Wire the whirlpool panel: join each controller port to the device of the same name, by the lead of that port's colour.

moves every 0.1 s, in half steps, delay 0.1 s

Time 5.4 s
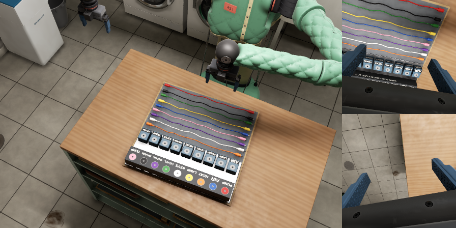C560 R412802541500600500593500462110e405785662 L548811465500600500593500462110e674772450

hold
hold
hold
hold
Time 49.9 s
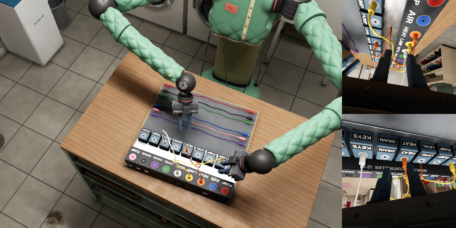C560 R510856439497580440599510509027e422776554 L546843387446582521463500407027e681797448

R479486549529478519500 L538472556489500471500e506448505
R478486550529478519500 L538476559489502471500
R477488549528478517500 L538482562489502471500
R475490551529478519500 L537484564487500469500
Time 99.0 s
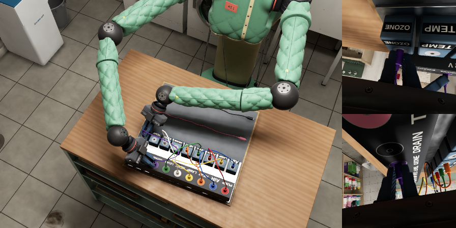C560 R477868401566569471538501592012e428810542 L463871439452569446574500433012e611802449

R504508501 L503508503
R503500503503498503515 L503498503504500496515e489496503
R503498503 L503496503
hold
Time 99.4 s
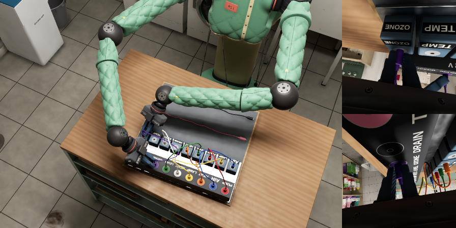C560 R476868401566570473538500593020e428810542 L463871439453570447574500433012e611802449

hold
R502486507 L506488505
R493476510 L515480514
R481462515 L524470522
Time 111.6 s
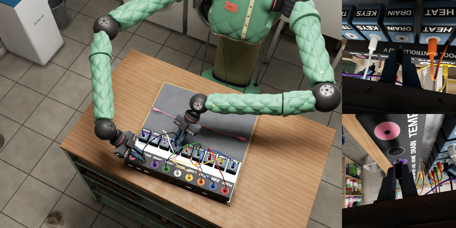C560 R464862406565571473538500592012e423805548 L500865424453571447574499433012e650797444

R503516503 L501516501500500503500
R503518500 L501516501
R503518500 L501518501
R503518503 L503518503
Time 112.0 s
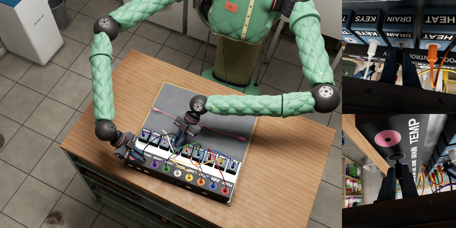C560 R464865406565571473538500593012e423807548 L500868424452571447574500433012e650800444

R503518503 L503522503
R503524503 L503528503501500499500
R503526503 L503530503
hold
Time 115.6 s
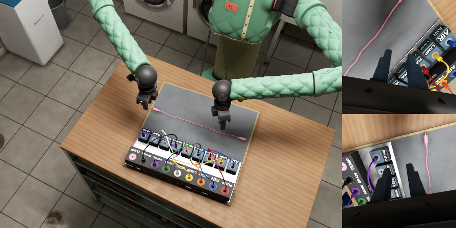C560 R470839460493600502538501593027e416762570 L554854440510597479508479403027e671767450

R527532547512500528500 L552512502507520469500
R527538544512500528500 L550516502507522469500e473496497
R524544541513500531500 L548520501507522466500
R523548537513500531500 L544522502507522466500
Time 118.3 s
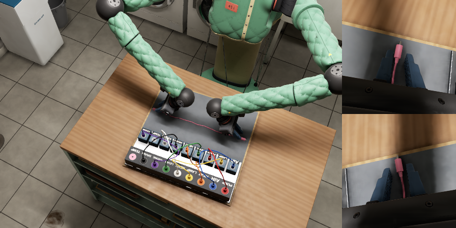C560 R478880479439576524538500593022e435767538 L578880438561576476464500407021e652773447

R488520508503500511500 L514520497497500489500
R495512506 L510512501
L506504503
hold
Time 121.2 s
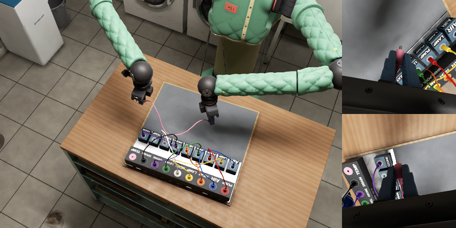C560 R462831457499600501538500593012e415762574 L537852444508597476521475406012e655767448

R471478437487500469500e498536482 L425490504492480536500
R470484435485500469500 L422492502492480536500
R472494433486500471500 L425494502491480533500
R475502433487500469500 L425496499491480533500
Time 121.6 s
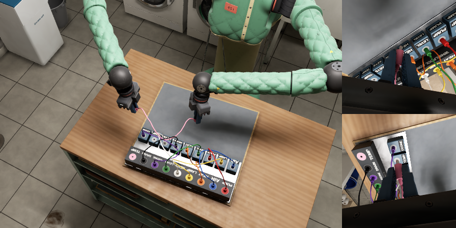C560 R456829445518598493537500593012e414767573 L522851444490595471539476411012e652770448

R477508433487500469500e509550454 L425496496492480536500
R480516436485502469500 L426500494492482536500
R485520437485502469500 L426500494492482536500e457540493
R488530440486500471500 L428504493492480536500e453540495
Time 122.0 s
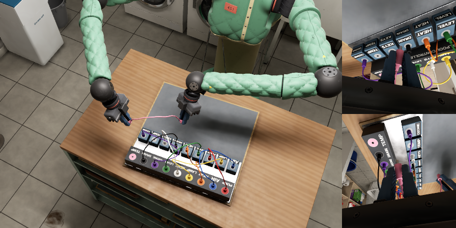C560 R451831431540590484538500593012e414777568 L506851443472589463556483419012e645775446

R492538441487500469500 L426506489492480536500
R499554442487500469500 L421514482490480534500
R502566445488500472500e526586445 L418518476490482532500
R511576453491500478500e529580445 L421526476493486526500
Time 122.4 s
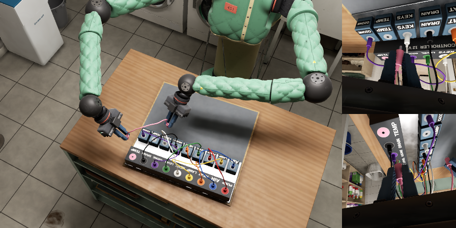C560 R449844417560576476537500593012e417795558 L487854439457576451571495430012e633786445

R514572467492502485500e528568449 L437532474495490517500
R519564479e525560458 L455536478496494510500
R514550491497500497500e523544464 L472532483
R508538497 L490528491
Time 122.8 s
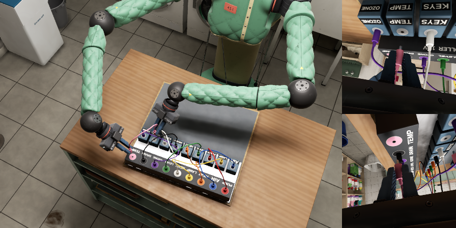C560 R451857411565571473538500593012e419803554 L476861435453571447575500433012e626793446

R506524500 L498520496
R507512501
R504500501
L501496501
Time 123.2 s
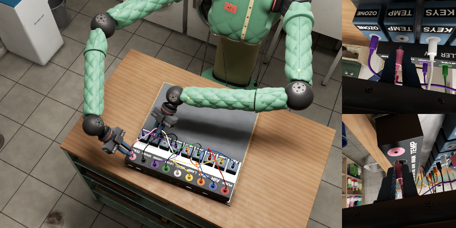C560 R452862411566570473537500593012e420806553 L475865434453571447575500433012e624796446

hold
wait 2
R504496501
L504498501
R504496501
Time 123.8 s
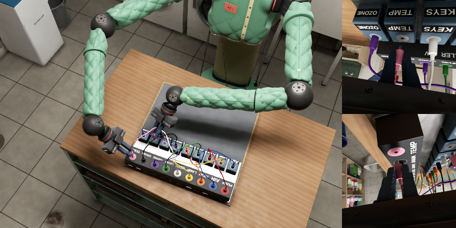C560 R452862411566570473537500593012e420806553 L475865434453571447575500433012e623796446

hold
L503496503
hold
R503500503 L503500503
R503508503 L501508501
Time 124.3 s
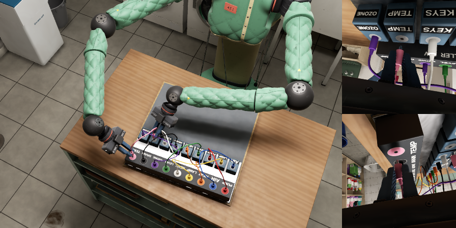C560 R452862411566570473537500593012e420806553 L475865434453571447575500433012e624797446

R501514501 L501514501
R503516500501502501500 L501518501e487518502
R504516501 L504518501e490518499
R503518503 L503516503e489522500
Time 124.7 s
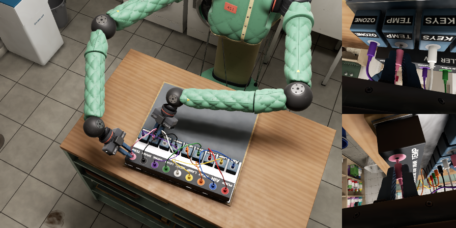C560 R452866411565571473538500592012e420808553 L475869434453571447575500433012e623799446

R503520503 L503520503e489524500
R503528503e519522471 L501526501e487526499
R504526501 L503528500503502500500e490526502
hold
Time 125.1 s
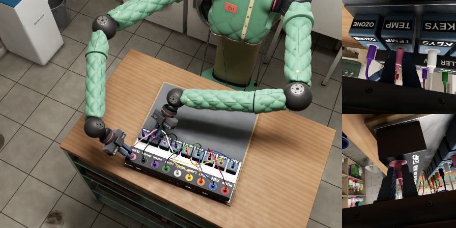C560 R452868411565570472538501592012e420810553 L475870434452569446575499433012e623800446

L503520500
hold
hold
R504506501 L503508503
R503498503503500503515 L503500503504500496515
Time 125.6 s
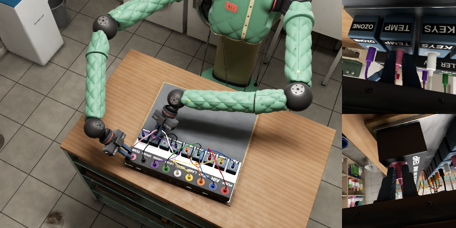C560 R452868411566570472538500592012e421810552 L475871434451569447574500433012e623801446

R503496503 L503498503
R504494501500500503500
L504492504
R502486507 L507488507
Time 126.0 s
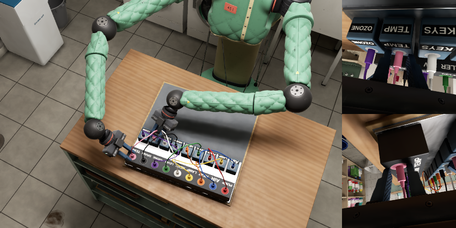C560 R451869411566570473538499592027e420810552 L475872433453571448574500433027e623801446

R493480510 L515480514
R482470513 L521470522
R470458518 L528456531e515480498
R461444524e500486497 L537444542e520468499
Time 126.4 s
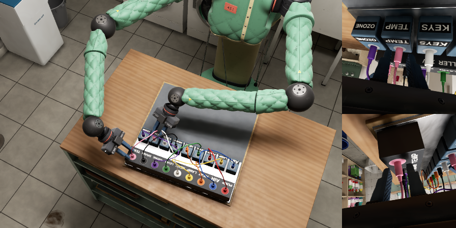C560 R449864413565571473538500592027e418807555 L478867437453571448574500433027e627797445

R455434532e495480506 L543432551e527466497
R456422536500500500540e493476510 L545424558500500500540e525466499
R459428538500500500540e493482510 L545430558500500500540e521468501
R463428534500500500540e495482509 L542430552500498500540e521468501
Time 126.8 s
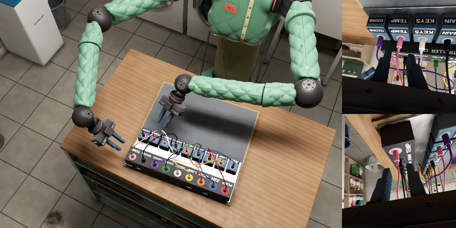C560 R440853418565571473538500592027e415802560 L485856446452571448574500433028e632790445

R467438532500500500536e497486506 L537438548500500500530e517468502
R474444528e499488504 L533448541
R481454526 L527456533
R487462520 L521464527
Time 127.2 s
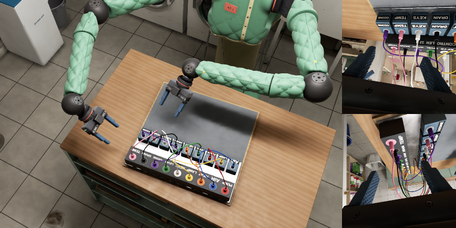C560 R433840425565571473538500592080e412797567 L493843456452570447574500433080e637782446

R491472516 L516474521
R493478510 L512480514
L509490508
L504494504
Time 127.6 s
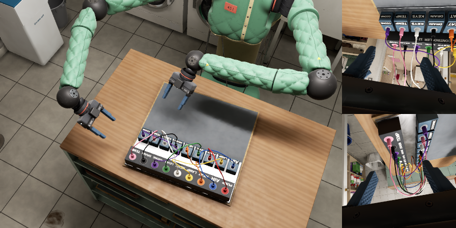C560 R430834428565571473538500592080e410795570 L496837461452571448574500433080e639778446

R503496503
R503496503
hold
hold
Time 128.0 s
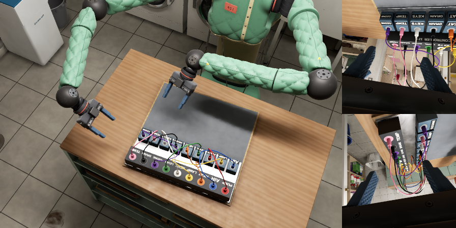C560 R430834428565571473538500592080e410795570 L496837461452571448574500433080e639778446

hold
hold
hold
hold
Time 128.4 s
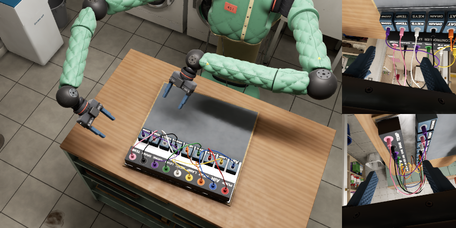C560 R430834428565571473538500592080e410795570 L496837461452571448574500433080e639778446

hold
hold
hold
hold
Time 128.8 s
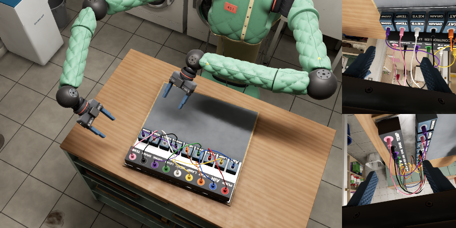C560 R430834428565571473538500592080e410795570 L496837461452571448574500433080e639778446

done
